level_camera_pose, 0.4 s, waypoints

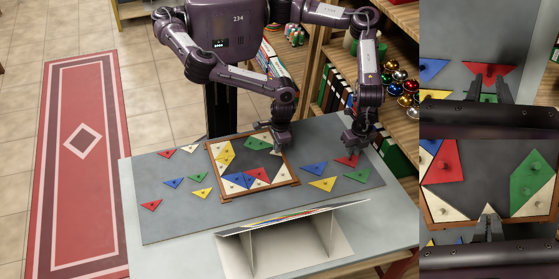R 204 1092 929, 0 100 0, -24 0 97, 6. L 484 1098 898, 0 100 0, 97 0 24, 24. Base. Camera 1153, -4 74 67, 100 5 0
R551773482500600500476500597006 L621774475500600500597500524024 B500500500

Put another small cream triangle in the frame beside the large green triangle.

R551777482500600500476500597006 L621777475
